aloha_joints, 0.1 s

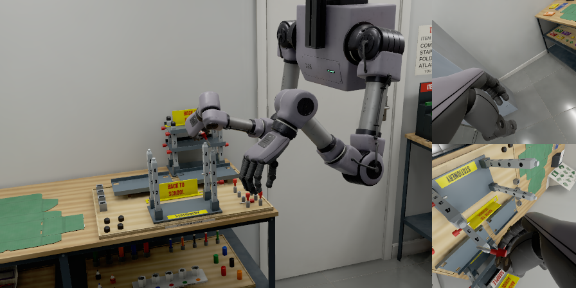R joints -1 5 110 -43 -104 -18, 322 -437 1162, -59 -62 -52, 81 -38 -45, 12, tips 15 34 124, 22 61 125, 5 59 125, -12 43 56, -28 40 51. L joints 13 12 127 11 -102 7, 480 309 1250, 0 0 -100, -100 0 0, 38, tips 15 -21 124, 23 -73 125, 5 -73 125, -13 -74 122, -34 -74 109. Torso joints 726. Base. Camera 1041 1333 1738, -38 -87 -31, -91 41 -4
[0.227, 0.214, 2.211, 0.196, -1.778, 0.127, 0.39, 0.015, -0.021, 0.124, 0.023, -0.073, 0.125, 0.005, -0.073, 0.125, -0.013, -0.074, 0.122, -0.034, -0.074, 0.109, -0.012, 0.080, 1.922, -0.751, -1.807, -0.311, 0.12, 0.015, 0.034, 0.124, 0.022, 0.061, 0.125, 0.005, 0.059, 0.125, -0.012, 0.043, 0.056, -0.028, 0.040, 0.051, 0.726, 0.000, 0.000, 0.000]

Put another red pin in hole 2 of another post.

[0.223, 0.218, 2.215, 0.199, -1.781, 0.129, 0.39, 0.015, -0.020, 0.124, 0.023, -0.073, 0.125, 0.005, -0.073, 0.125, -0.014, -0.074, 0.122, -0.034, -0.074, 0.109, -0.017, 0.078, 1.926, -0.751, -1.808, -0.311, 0.00, 0.017, 0.048, 0.120, 0.021, 0.053, 0.123, 0.005, 0.053, 0.123, -0.012, 0.043, 0.056, -0.028, 0.040, 0.050, 0.726, 0.032, -0.019, 0.045]
